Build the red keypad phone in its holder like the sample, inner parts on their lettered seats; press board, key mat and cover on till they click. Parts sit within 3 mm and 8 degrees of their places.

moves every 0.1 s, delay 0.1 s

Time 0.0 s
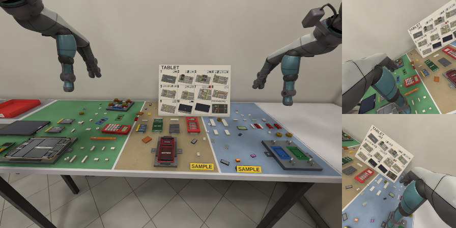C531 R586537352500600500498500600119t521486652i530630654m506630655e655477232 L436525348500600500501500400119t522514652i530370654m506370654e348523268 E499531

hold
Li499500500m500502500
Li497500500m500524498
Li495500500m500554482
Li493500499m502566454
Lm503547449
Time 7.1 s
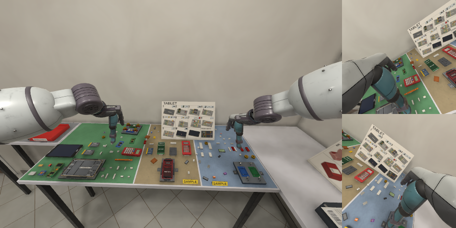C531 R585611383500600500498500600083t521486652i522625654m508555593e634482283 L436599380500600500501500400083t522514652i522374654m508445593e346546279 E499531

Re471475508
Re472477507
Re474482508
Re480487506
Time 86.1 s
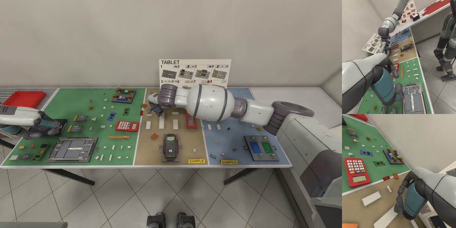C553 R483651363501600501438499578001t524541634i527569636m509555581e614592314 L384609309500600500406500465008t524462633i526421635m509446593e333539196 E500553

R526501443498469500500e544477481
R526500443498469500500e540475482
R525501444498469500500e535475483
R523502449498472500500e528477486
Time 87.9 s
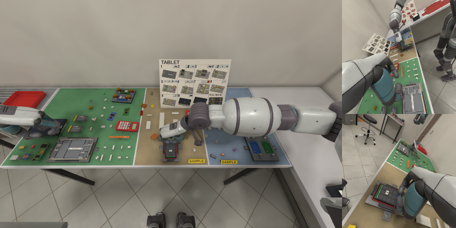C553 R501656323500600500401500512001t524541634i527569636m509555581e637579302 L384609309500600500406500466008t524462633i526421635m509446593e333539196 E500553

R499508500500501500500
R500505501
hold
hold
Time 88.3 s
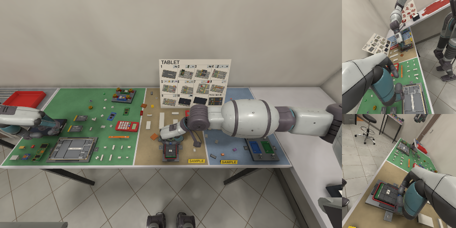C553 R501659322500600500401500512001t524541634i527569636m509555581e636581302 L384609309500600500406500466008t524462633i526421635m509446593e333539196 E500553

hold
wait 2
R499501500t500502499i500498498 L500503508
R499501500500499500500t501500500i500499500 L499507519500499500500
Rt500499500i500501500 L498513534
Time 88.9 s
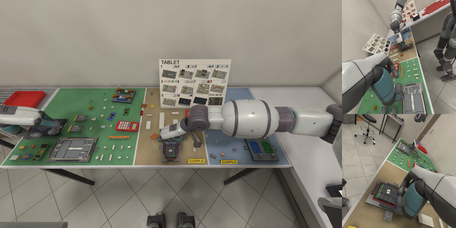C553 R501659323500600500401500512001t524541634i527569636m509555581e636581302 L384610310500600500406500465008t524462633i526421635m509446593e333539197 E500553

R500499501t500499500 L497517547500498500500
R502491501t500498500i500502500 L497520556500498500500
R508483501500501500500t500497500i499506500m500499504 L497521559500498500500
R525478502500503500500t500494499i499509499m500500507 L497521560501498500500
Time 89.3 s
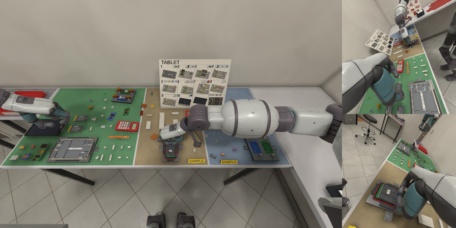C553 R501658322500600500401500512002t524539634i527570636m509555581e637580302 L383616327500600500407500463008t524462633i526421635m509446593e330539215 E500553

R544479502500505500500t500494500i499509499m500500508 L497522559501498501500
R558482503500506500500t500497500m500500506e544469459 L498521559501498501500
R564487502500507500500m500500504e544468452 L498521559501497501500e509506558
R565488504499507500500t500502500m500500503e541469447 L497521561
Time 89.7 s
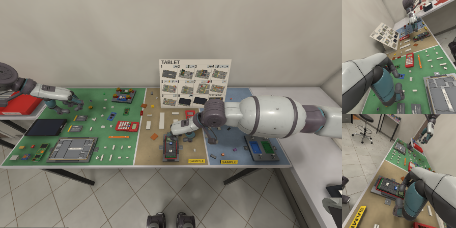C553 R520649324500600500402500519013t524534633i526580635m509554591e654567286 L381626355501600499408501461008t524462633i526421635m509446593e332543247 E500553

R565489504499507500500e536471445 L496521561501498501500
R565488505500507500500e531471445 L496522561501498501500
R565490503499507500500e526473445 L496523560501497501500
R565488504499507500500 L496521561
